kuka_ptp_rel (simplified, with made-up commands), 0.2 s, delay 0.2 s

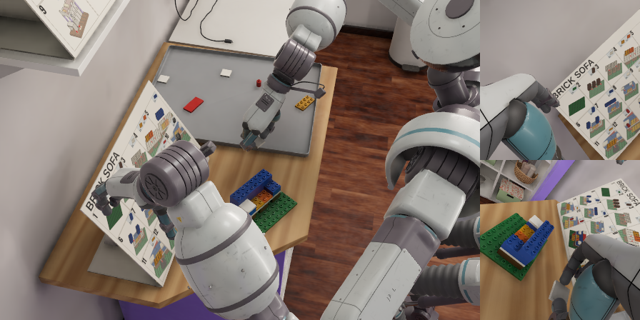R joints 136 29 -99 125 70 -51 27, 567 137 94, 17 -4 -98, 25 97 0, 13, tips 25 33 134, 26 79 136, 9 55 79. L joints 52 75 27 108 79 -100 11, 578 605 303, 0 0 -100, -100 0 0, 119, tips 21 14 152, 30 -130 154, 6 -130 154. Torso joints 295. Base. Camera 107 1064 1183, 32 -58 -75, -87 -49 1

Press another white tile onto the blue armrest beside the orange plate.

R: PTP_REL {A1 0.99, A2 -3.96, A3 0.38, A4 0.86, A5 -1.10, A6 -1.82, A7 5.31}
R: GRIP(0.0)
L: PTP_REL {A1 0.35, A2 0.41, A3 -0.13, A4 -0.13, A5 0.36, A6 0.04, A7 0.11}
SET_torso({t1 -3.4})
